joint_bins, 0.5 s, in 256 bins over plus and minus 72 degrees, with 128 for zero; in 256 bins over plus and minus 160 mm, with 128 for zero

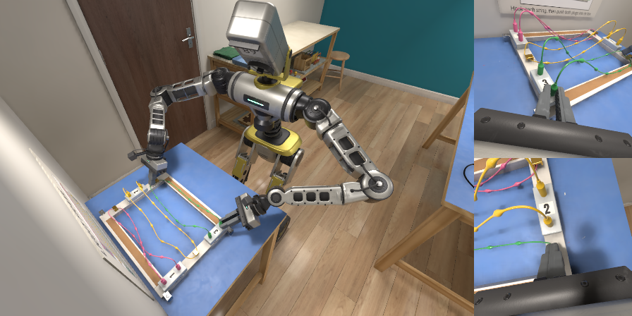R joints 67 52 -76 105 -125 76 58, 513 -235 37, 41 -2 -91, -6 -100 0, 0. L joints 53 63 -79 120 -161 26 51, 478 133 53, 69 -55 -48, -63 -78 -1, 10. Torso joints 373. Base. Camera 736 403 741, -55 -44 -71, -62 79 -1

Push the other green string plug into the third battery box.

128 128 128 129 128 128 128 1 132 130 128 132 134 131 125 1 128 128 128 128
